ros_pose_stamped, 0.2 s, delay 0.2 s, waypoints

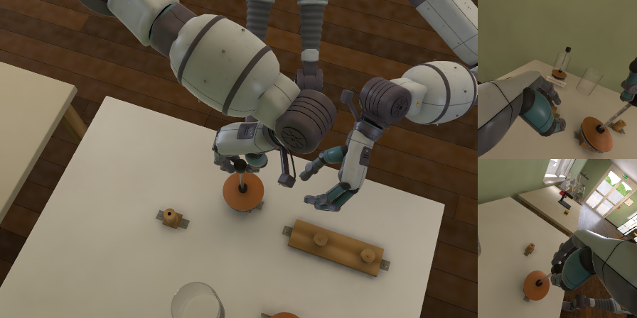R 736 -59 1049, 0 0 -100, -22 -97 0, 17, tips 20 39 153, 34 77 155, 8 76 153. L 735 96 951, 22 -72 -66, -96 -29 -1, 36, tips 21 -29 153, 30 -86 154, 6 -86 154. Base. Camera 1139 17 2011, -40 -8 -92, -11 99 -4
right_pose: {position: {x: 0.7360, y: -0.0593, z: 1.0486}, orientation: {x: -0.994, y: 0.113, z: -0.002, w: 0.001}}
right_gripper: {position: 0.0170}
right_thumb: {thumb_x: 0.0203, thumb_y: 0.0390, thumb_z: 0.1527}
right_index: {index_x: 0.0338, index_y: 0.0770, index_z: 0.1546}
right_middle: {middle_x: 0.0082, middle_y: 0.0758, middle_z: 0.1534}
left_pose: {position: {x: 0.7352, y: 0.0958, z: 0.9511}, orientation: {x: 0.730, y: -0.545, z: 0.333, w: 0.243}}
left_gripper: {position: 0.0364}
left_thumb: {thumb_x: 0.0213, thumb_y: -0.0294, thumb_z: 0.1530}
left_index: {index_x: 0.0297, index_y: -0.0859, index_z: 0.1543}
left_middle: {middle_x: 0.0056, middle_y: -0.0864, middle_z: 0.1545}
base: {forward: 0.0000, left: 0.0000, turn_left: 0.000}

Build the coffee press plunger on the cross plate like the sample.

right_pose: {position: {x: 0.7376, y: -0.0606, z: 1.0497}, orientation: {x: -0.847, y: 0.532, z: 0.001, w: 0.001}}
right_gripper: {position: 0.0027}
right_thumb: {thumb_x: 0.0234, thumb_y: 0.0556, thumb_z: 0.1477}
right_index: {index_x: 0.0324, index_y: 0.0668, index_z: 0.1516}
right_middle: {middle_x: 0.0081, middle_y: 0.0692, middle_z: 0.1508}
left_pose: {position: {x: 0.7357, y: 0.0957, z: 0.9517}, orientation: {x: 0.730, y: -0.547, z: 0.331, w: 0.243}}
left_gripper: {position: 0.0356}
left_thumb: {thumb_x: 0.0212, thumb_y: -0.0301, thumb_z: 0.1525}
left_index: {index_x: 0.0302, index_y: -0.0861, index_z: 0.1544}
left_middle: {middle_x: 0.0057, middle_y: -0.0864, middle_z: 0.1544}
base: {forward: -0.0002, left: 0.0000, turn_left: 0.000}
